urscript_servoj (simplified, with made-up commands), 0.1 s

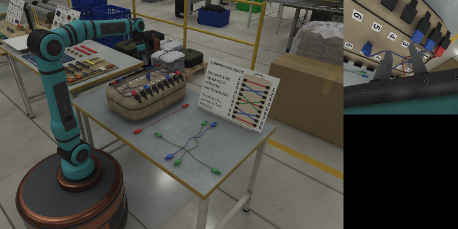R joints -29 -4 103 -11 74 51, 584 248 235, 19 -10 -98, 33 94 -3, 34. Camera 107 -1217 884, 34 76 -56, 91 -41 0
servoj([-0.5136, -0.0760, 1.8047, -0.1917, 1.2950, 0.8891])
rq_move(176)

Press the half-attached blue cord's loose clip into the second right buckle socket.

servoj([-0.3930, -0.1383, 1.8583, 0.0282, 1.2025, 0.2957])
